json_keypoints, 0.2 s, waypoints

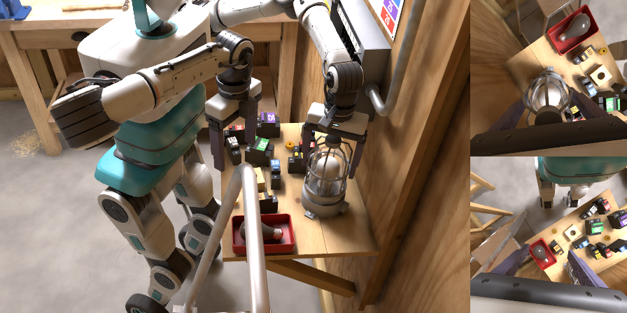R 350 -133 225, 0 0 -100, 20 98 0, 100. L 534 10 133, -1 0 -100, -100 -9 1, 106. Base. Camera 699 -778 902, -35 64 -69, 89 46 -2
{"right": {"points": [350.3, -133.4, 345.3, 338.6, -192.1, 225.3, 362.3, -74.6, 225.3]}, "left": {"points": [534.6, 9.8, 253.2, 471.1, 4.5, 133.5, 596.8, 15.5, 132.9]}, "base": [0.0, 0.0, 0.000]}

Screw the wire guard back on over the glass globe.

{"right": {"points": [350.4, -133.4, 345.4, 337.7, -192.0, 225.4, 363.0, -74.8, 225.4]}, "left": {"points": [534.5, 9.6, 238.8, 476.9, 7.0, 119.0, 591.0, 12.7, 118.5]}, "base": [-0.2, 0.0, 0.000]}
